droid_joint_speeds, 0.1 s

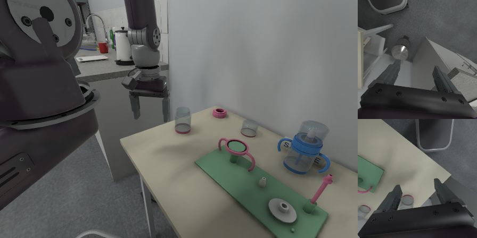R joints 7 18 31 125 2 6 -15, 315 -217 146, 0 0 -100, -11 99 0, 84. L joints 0 16 21 112 -3 18 -21, 444 193 232, 21 2 -98, 39 91 10, 84. Torso joints 763. Base. Camera -95 -421 399, 83 23 -51, 27 -96 0

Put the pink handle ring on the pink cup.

[0.82, 0.33, -0.18, -0.23, 0.12, 0.07, -1.56, 0.11, -0.24, 0.16, 0.17, -0.20, -0.69, -0.78, -0.65, 0.11, 0.000, 0.000, 0.000, 0.00]
